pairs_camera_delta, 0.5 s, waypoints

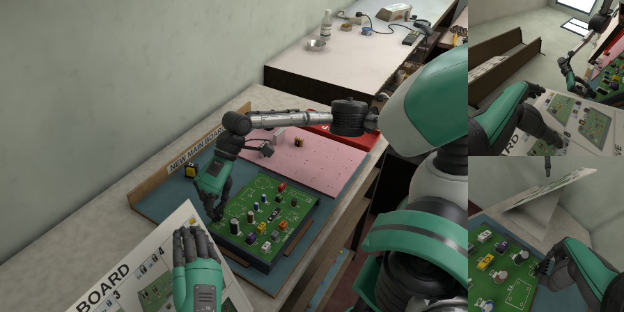R -41 133 910, 1 79 61, -59 50 -63, 16, tips 15 26 124, 14 69 125, 6 45 63, -10 43 56, -22 42 51. L -71 194 630, -37 2 93, -15 98 -8, 96, tips 15 12 123, 21 -106 124, 4 -106 125, -13 -107 122, -28 -104 102. Base. Camera 765, -3 -78 -63

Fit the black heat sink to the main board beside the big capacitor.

R: position x=+0 y=+4 z=+1 rotation rx=-0.6 ry=-0.7 rz=-1.5 grip=-15 thumb thumb_x=+2 thumb_y=+27 thumb_z=-10 index index_x=+5 index_y=-27 index_z=-9 middle middle_x=+0 middle_y=+0 middle_z=+0 ring ring_x=+0 ring_y=-1 ring_z=+0 little little_x=+1 little_y=+0 little_z=+0 | L: position x=+1 y=+1 z=+0 rotation rx=-0.1 ry=+0.3 rz=+0.3 | base forward=+0 left=+0 turn_left=+0.0
